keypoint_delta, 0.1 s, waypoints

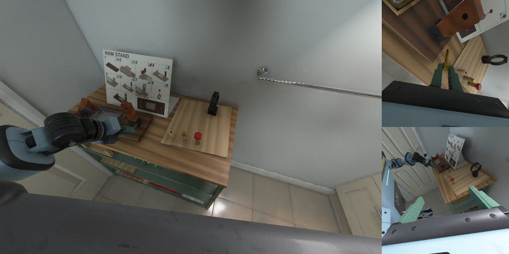R 342 159 112, -78 45 45, 52 6 85, 110. L -253 416 325, 34 75 57, 83 -52 19, 15. Base. Camera 529, 0 77 64, 100 0 0

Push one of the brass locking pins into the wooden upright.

R500500500500502501500502501 L468542494463498522482469540 B500500500
